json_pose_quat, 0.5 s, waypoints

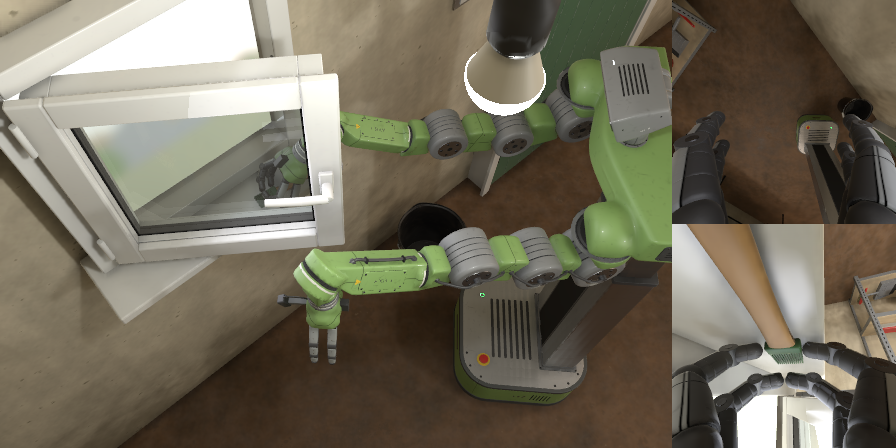R 832 59 1194, 61 30 -74, -47 88 -2, 38, tips 18 -28 130, 18 26 130, -18 9 131, -18 -8 131. L 646 405 1248, 0 0 -100, 0 -100 0, 126, tips 18 74 147, 18 -74 147, -18 -74 147, -18 74 147. Camera 545 872 2526, 7 -48 -87, -100 -9 -3
{"right": {"position": [0.832, 0.059, 1.194], "rotation": [0.355, -0.230, 0.903, 0.078], "gripper": 0.038, "thumb": [0.018, -0.028, 0.130], "index": [0.018, 0.026, 0.130], "middle": [-0.018, 0.009, 0.131], "ring": [-0.018, -0.008, 0.131]}, "left": {"position": [0.646, 0.405, 1.248], "rotation": [0.000, 1.000, 0.000, -0.001], "gripper": 0.126, "thumb": [0.018, 0.074, 0.147], "index": [0.018, -0.074, 0.147], "middle": [-0.018, -0.074, 0.147], "ring": [-0.018, 0.074, 0.147]}}

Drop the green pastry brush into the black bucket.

{"right": {"gripper": 0.017, "thumb": [0.018, -0.022, 0.128], "index": [0.018, 0.011, 0.124], "middle": [-0.018, -0.006, 0.122], "ring": [-0.018, 0.006, 0.122]}}
